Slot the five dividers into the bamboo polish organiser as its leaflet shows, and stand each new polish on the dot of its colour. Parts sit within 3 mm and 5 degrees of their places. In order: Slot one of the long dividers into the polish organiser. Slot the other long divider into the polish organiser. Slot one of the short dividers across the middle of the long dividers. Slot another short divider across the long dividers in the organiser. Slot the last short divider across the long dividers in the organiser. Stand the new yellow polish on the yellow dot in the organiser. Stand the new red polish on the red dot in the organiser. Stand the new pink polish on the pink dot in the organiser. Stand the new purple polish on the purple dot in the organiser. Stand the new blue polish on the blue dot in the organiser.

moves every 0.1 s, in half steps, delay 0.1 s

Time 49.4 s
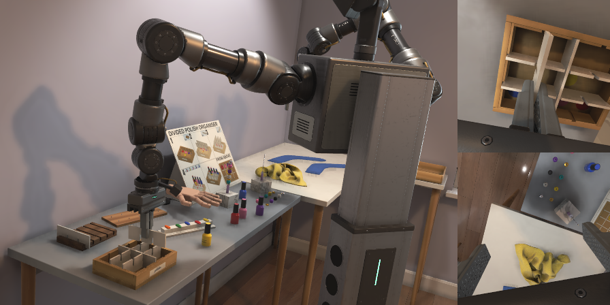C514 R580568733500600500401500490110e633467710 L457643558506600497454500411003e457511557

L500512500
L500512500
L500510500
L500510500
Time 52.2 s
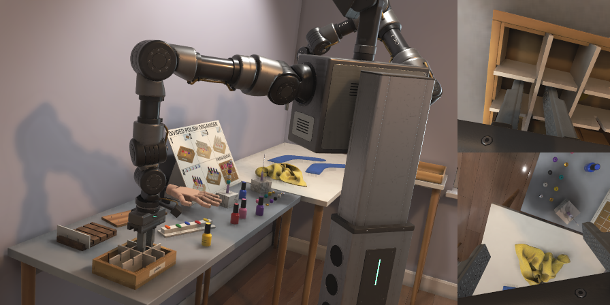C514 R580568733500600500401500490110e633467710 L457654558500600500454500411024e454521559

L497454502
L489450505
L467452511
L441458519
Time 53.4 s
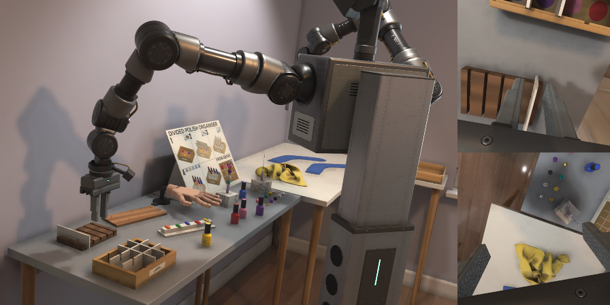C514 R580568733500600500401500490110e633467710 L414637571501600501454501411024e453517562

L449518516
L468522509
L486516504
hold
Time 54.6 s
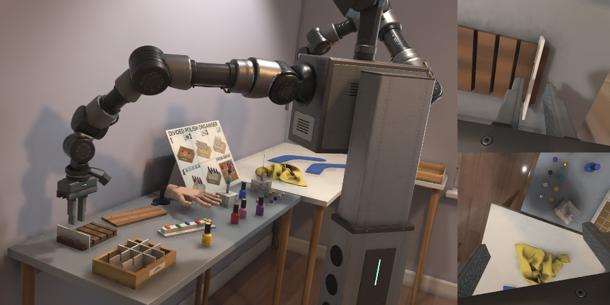C514 R580568733500600500401500490110e633467710 L402646576500600500454500411024e449535568

L495546503
L500536500
L502528499498500501500
hold
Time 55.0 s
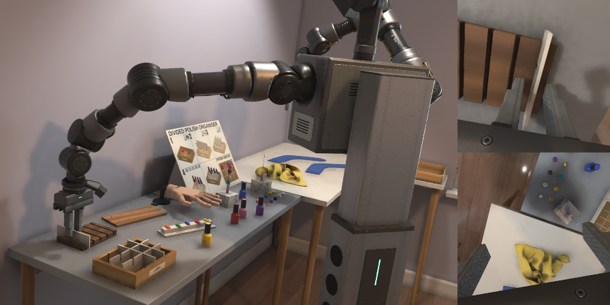C514 R580568733500600500401500490110e633467710 L401655576500600500454500411024e449543571

L500506500
hold
hold
hold
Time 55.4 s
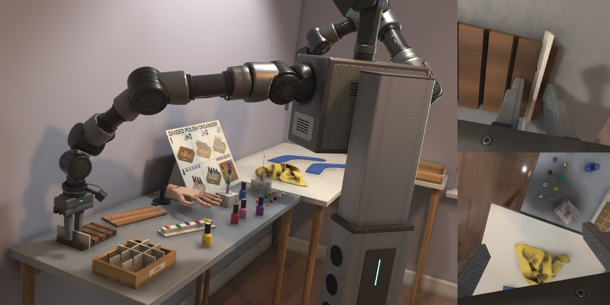C514 R580568733500600500401500490110e633467710 L401656576500600499454499411024e449544571

L502498499500500500476
hold
hold
hold
hold
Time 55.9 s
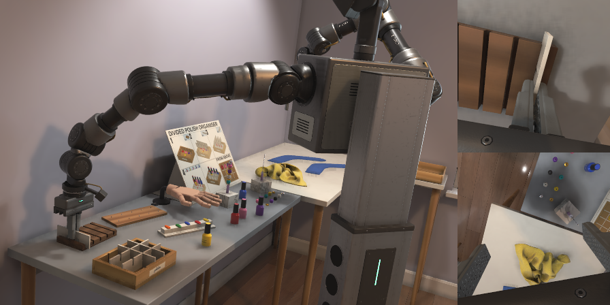C514 R580568733500600500401500490110e633467710 L401656576500600499454499411003e449543571

hold
L500490500
L500474500
L500452500
L502432499
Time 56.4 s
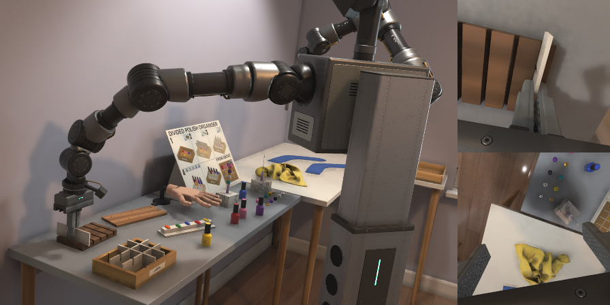C514 R579568733500600500401500490110e633467710 L401651576500600499454499411003e449539570

L510422494
L526422481499500498500
L547432463500500496500
L567450448500500496500
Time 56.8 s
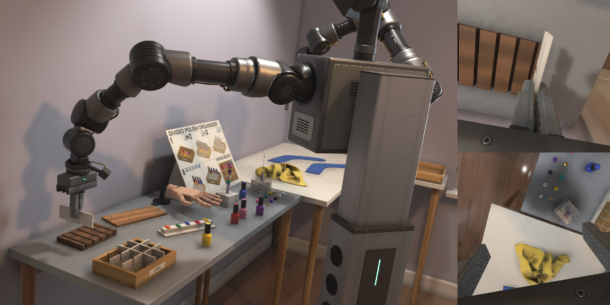C514 R579568734500600499401500490110e633467710 L406636572501600498454499411003e451522564

L581468437500500496500e528430461
L588482433500500496500
L586492434500500496500
L585500432498500497500
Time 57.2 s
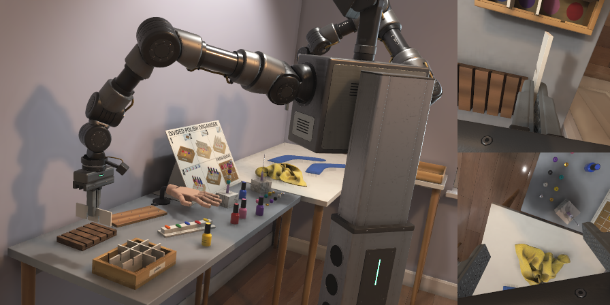C514 R580568733500600500401500490110e633467710 L423631559503600498454500411003e457509557

L585508432498500497500
L588514433497500495500
L577520439
L566526447
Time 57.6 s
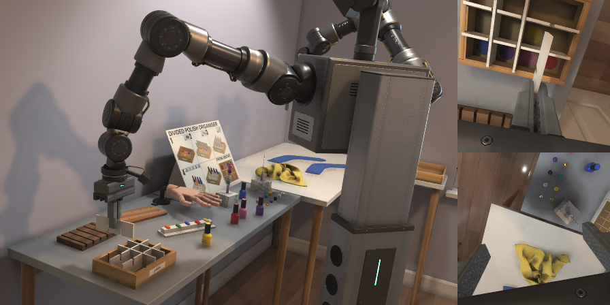C514 R580568733500600499401500490110e633467710 L440634545506600496454499411003e460505553

L547532463
L528534480
L510528494
hold
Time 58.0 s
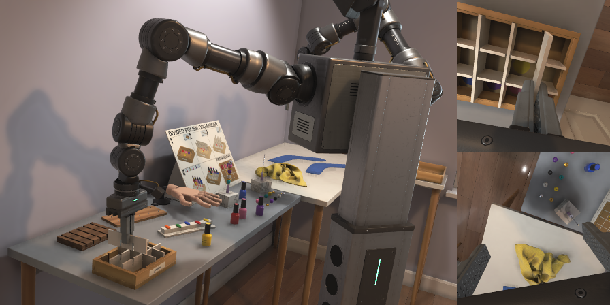C514 R580568733500600500401500490110e633467710 L447641540506600496454499411003e459510552

hold
L500498500
hold
hold
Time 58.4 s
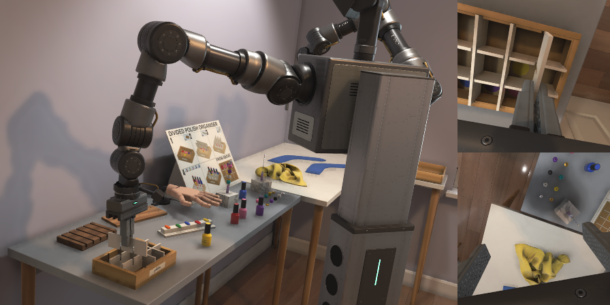C514 R580568733500600500401500490110e633467710 L447641540506600496454499411003e459511552

hold
L500508500502502499500
L500516500
L498518501
L500514500
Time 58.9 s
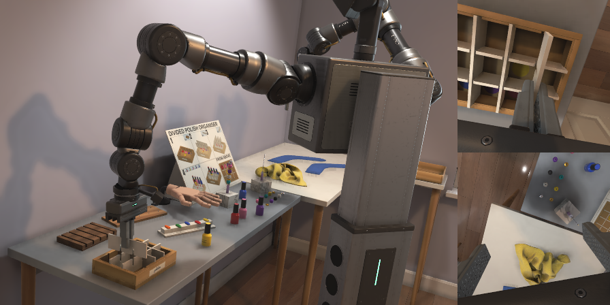C514 R580568733500600500401500490110e633467710 L447643540506600497454500411003e458513553

L500514500
L500512500
L500510500
L500510500
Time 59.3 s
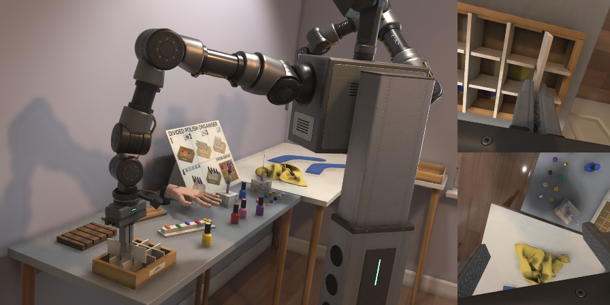C514 R580568733500600500401500490110e633467710 L447646540506600497454500411003e457516554

L500508500
L498506501
L498506501
L497506502
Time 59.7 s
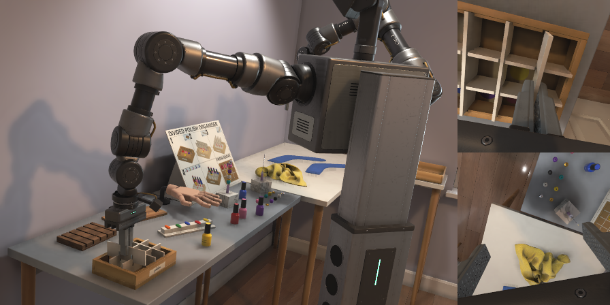C514 R580568733500600500401500490110e633467710 L447648540506600497454500411003e457517554

L497508502
L498512501502500503500
L498520501503500505500
L500526500504500507500
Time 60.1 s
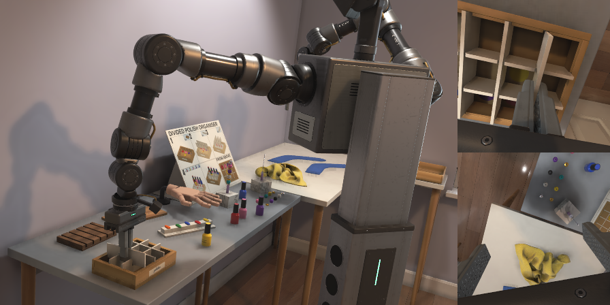C514 R580568733500600500401500490110e633467710 L447650540505600498454500411003e456520555

L500524500503500508500
L503518501503500508500
L503512501
L503508501e493512511
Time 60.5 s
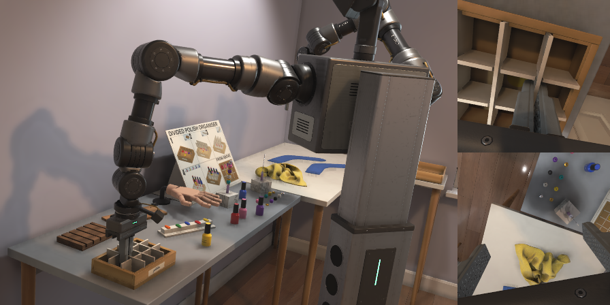C514 R580568733500600500401500490110e633467710 L447654540500600500454500411003e455524556

hold
hold
hold
hold
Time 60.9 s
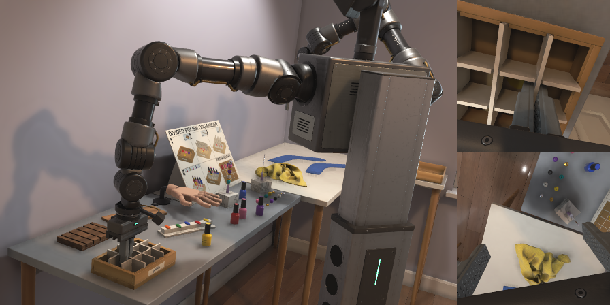C514 R580568734500600500401500490110e633467710 L447654540500600500453500411003e454524557

L502504499502500499521
hold
hold
hold
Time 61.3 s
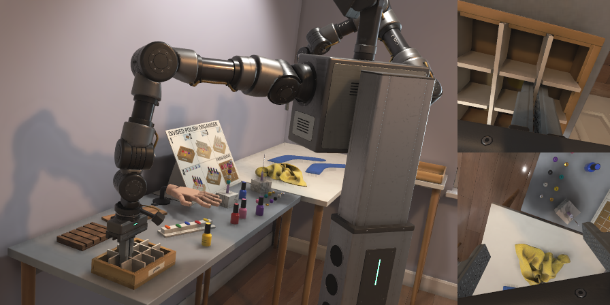C514 R580568734500600500401500490110e633467710 L447655540500600501453501411019e454525557

hold
hold
L500496500
L500486500
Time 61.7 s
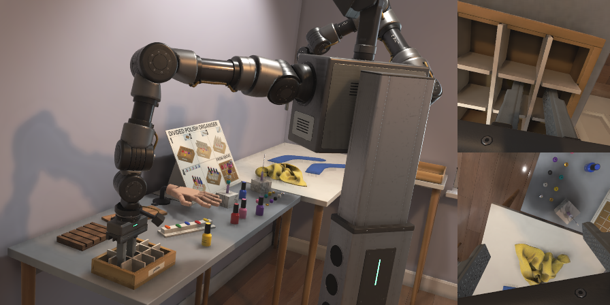C514 R580568734500600500401500490110e633467710 L447655540500600501453501411024e454525557

L500474500
L500464500
L501464502
L502476499
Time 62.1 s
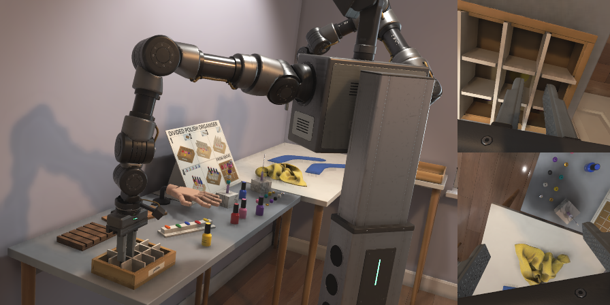C514 R580568733500600500401500490110e633467710 L447649540500600500453501411024e456518555

L500490500
hold
hold
hold
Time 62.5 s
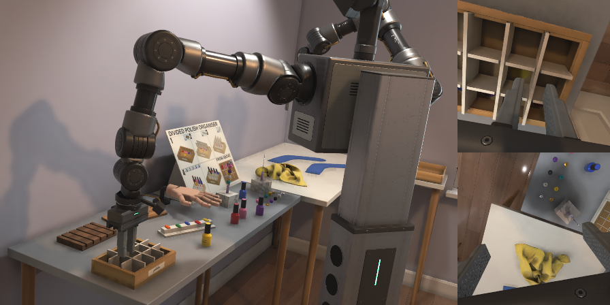C514 R579568733500600500401500490110e633467710 L447647540500600501453501411024e456517555

R500496500 L500496500
R501486502e500488500 L501486502e500486500
R500472500e500472500 L502472499e498472501
R502456499e500458500 L502458499e500458500
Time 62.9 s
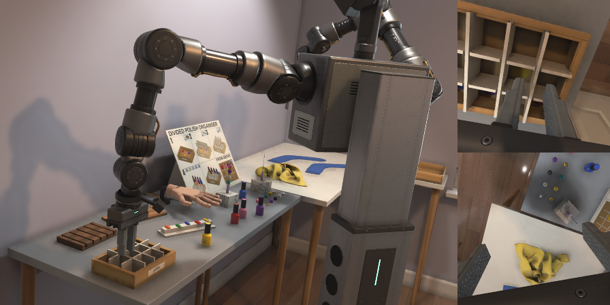C514 R579565734500600500401500490110e633464710 L447644540500600501453501411024e457514555

R502446499e502452496 L500446500e502446499
R502446499e502452496 L500446500e503446498
R500454500e499456498 L500452500e502452499
R500460500e498458501 L501458502e500458500
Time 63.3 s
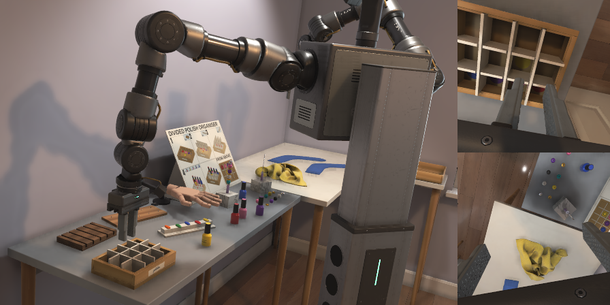C514 R580554733500600500401500490110e634454709 L447634540500600501454501411024e457503554

R500458500e498458501 L500458500e500458500
R500456500e500456500 L500458500e500458500
R502458499e500458500 L500458500e498458501
R503458501e500458500 L501458502e500458500
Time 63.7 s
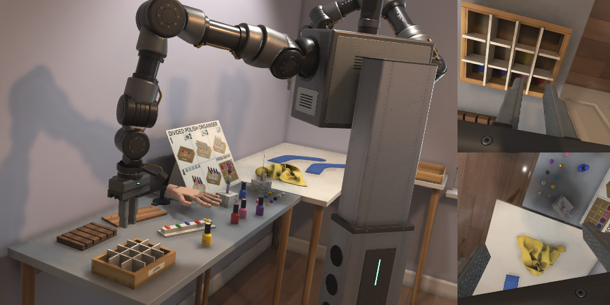C514 R579546733500600500401500490110e634446709 L447625540500600501453501411024e457495554

R501458502e498458501 L502458499e500458500
R500464500e498462504 L502464499e497464502
R500476500e497470507 L500474500e496474505
hold
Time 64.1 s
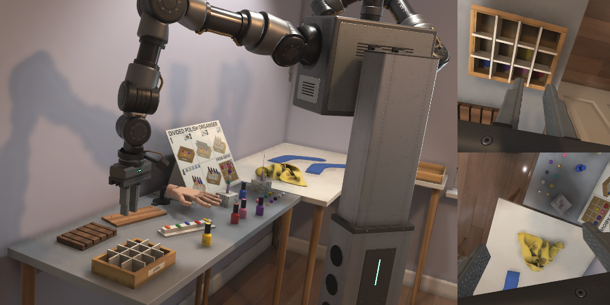C514 R580538733500600500401500490110e634438710 L447618540500600501453501412024e456487555

hold
hold
hold
hold
L501498502500500500520
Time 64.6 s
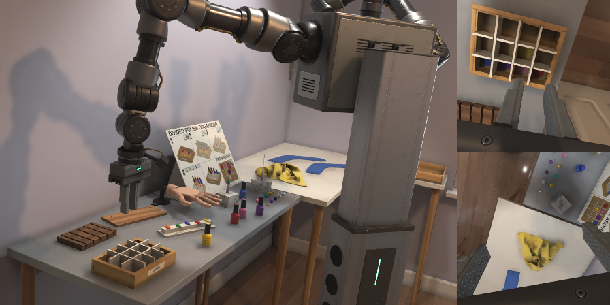C514 R579538734500600500401500490110e633437710 L447618540500600501453501411024e456487555

L509490511
L520482520
L538484538
L553494554
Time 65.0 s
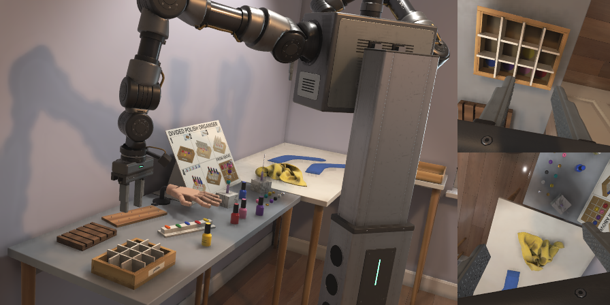C514 R579538734500600500401500490110e633437710 L449615543500600500454501411044e457483554

L566504567498502501500
L572510573
L575516578
L574520579
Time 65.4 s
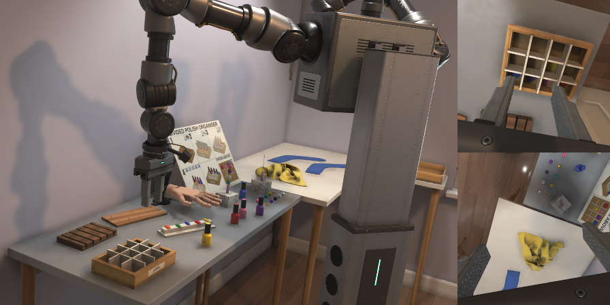C514 R580538734500600500401500490110e633437710 L465617559500600500453499412044e456485555

L576522579
L576522579500502500500
L575526578
L575528578
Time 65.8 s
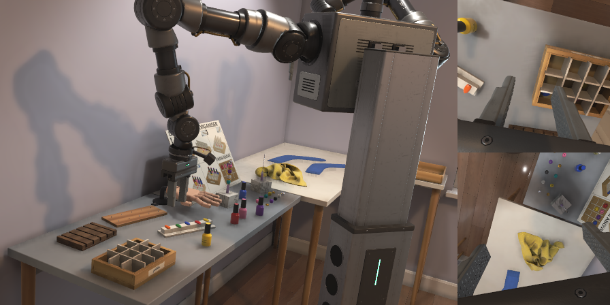C514 R579538734500600500401500490110e633437710 L479621573499600500452499412044e453496560

L574532576
L571534575500502500500
L563534566
L553534554
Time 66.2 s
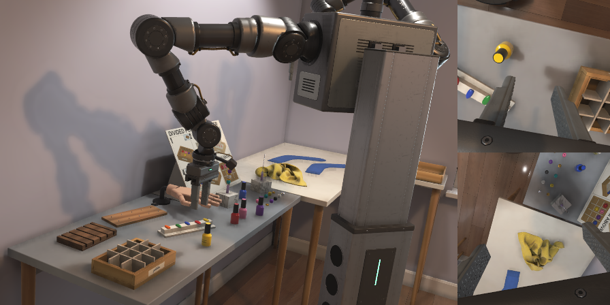C514 R579538734500600500401500490110e633437710 L494628589499600499451499413044e450515570

L537532536
L523528521
L511518510
hold
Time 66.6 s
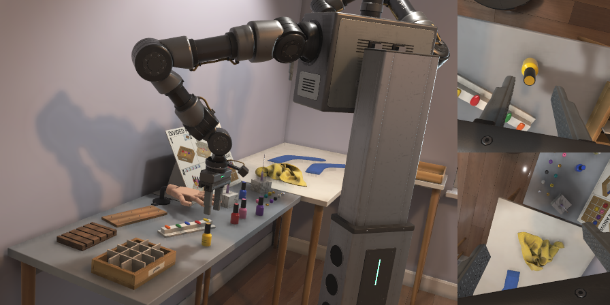C514 R579538734500600500401500490110e633437710 L500634596500600499451499413044e450525576

hold
hold
hold
L492510503
L485522507
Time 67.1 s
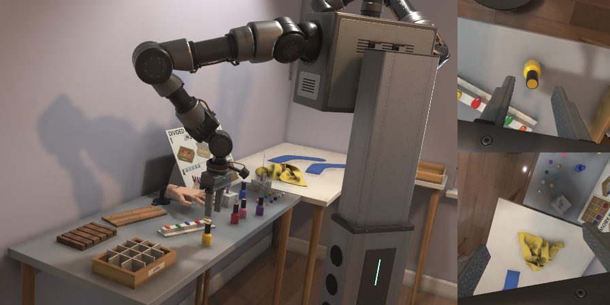C514 R580538734500600500401500490110e633437710 L501635596500600499451499413044e450525576

L485536507e500516519
L489546505
L493548504
L498542501
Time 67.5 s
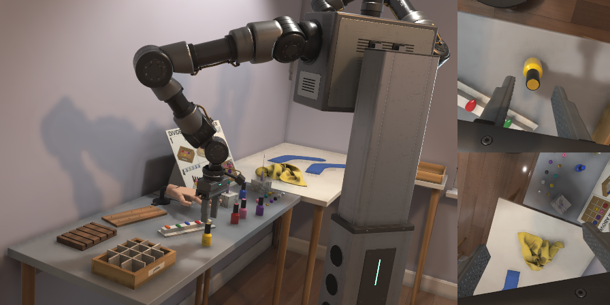C514 R579538734500600500401500490110e633437710 L498643597500600499451499413044e451530580

L502532499501500497500
L503526501
L500514500
hold
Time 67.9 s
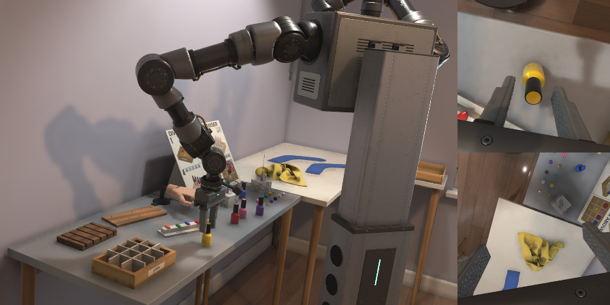C514 R580538734500600500401500490110e633437710 L498649597501600500451500413044e452534581

hold
L500500500500500500460
L500500500500500500460
L500500500500500500460
L500500500500500500460
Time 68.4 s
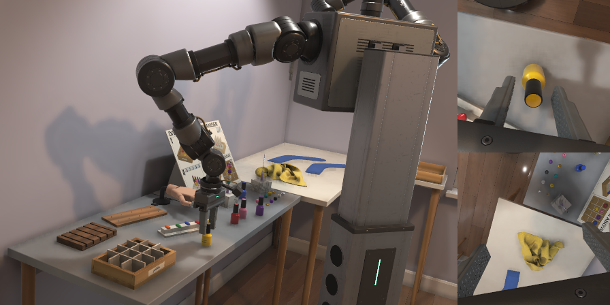C514 R580538734500600500401500490110e633437710 L498650597501600500451500413033e452534581

hold
hold
L500496500
L500482500
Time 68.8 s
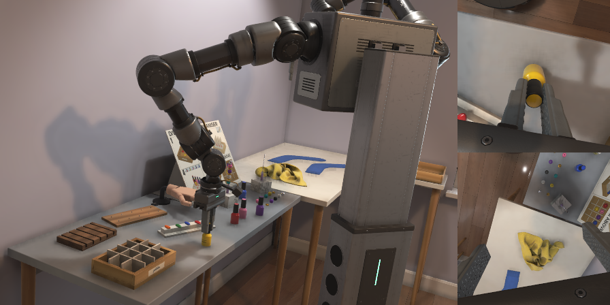C514 R579538734500600500401500490110e633437710 L498650597501600500451500413017e452534581

L499466498501502502500
L492448491500508500500
L482434478500514500500
L465430460500520500500
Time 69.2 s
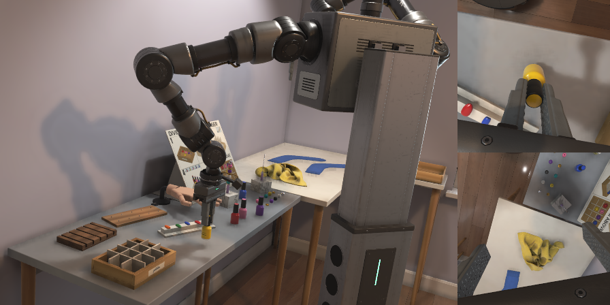C514 R579538734500600500401500490110e633437710 L496640595501600500447500415017e450525576

L450436444500526500500
L438446433500528500500
L433456429500528500500
L432464427500528500500
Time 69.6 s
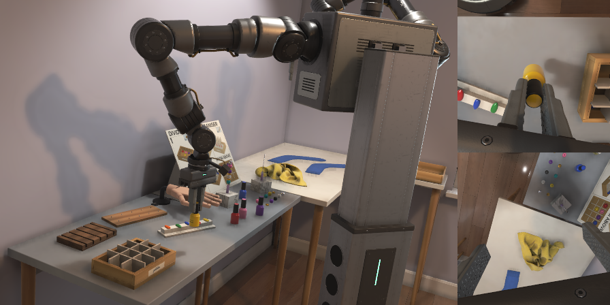C514 R579538733500600500401500490110e633437710 L484628582501600500432500427017e451505565

L431468425498530501500
L427474423498530501500e517440468
L427482423501530502500
L429488422501528502500
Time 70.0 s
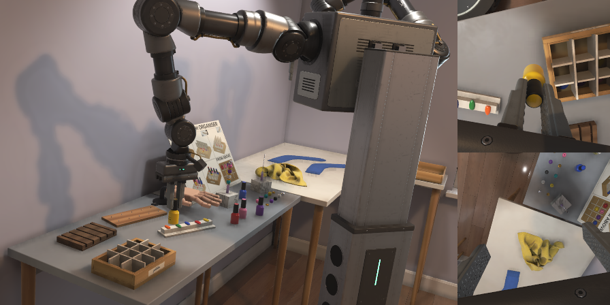C514 R580538734500600499401500490110e633437710 L469623567500600500418500443017e454492558

L427494418498530501500
L426504421498532501500
L432516427500530500500
L445534440500528500500
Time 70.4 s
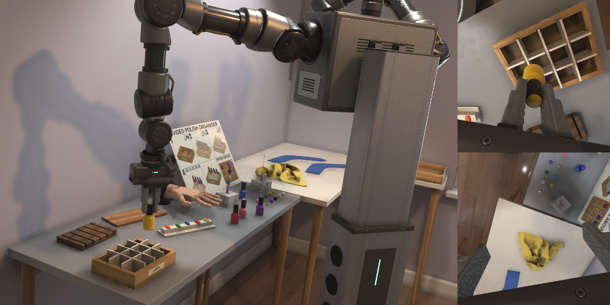C514 R580538734500600500401500490110e633437710 L455624551500600499407500462017e454491558

L461546456498522501500
L479548478498514501500
L492538491500506500500
L499522498
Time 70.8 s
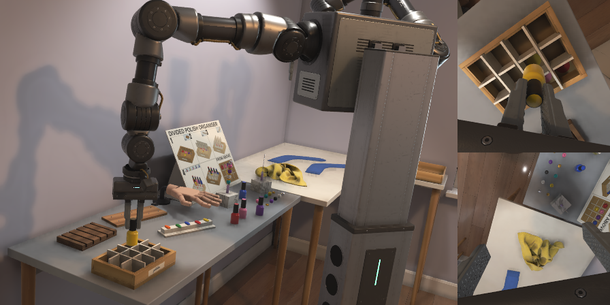C514 R579538733500600500401500490110e633437710 L449633545500600499404500473017e452502561

hold
hold
hold
L500500500500502500500
